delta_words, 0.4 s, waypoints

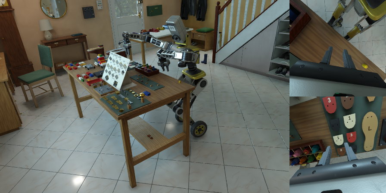R -242 628 2355, 1 100 0, -55 0 84, 42. L 149 716 1962, 22 91 34, 87 -2 -50, 34. Base. Camera 1609, -4 45 89, 100 8 0

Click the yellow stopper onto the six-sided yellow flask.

R right 0 L right 109 down 20 near 121 tipaway 6 cw 26 tipright 4 B500500500
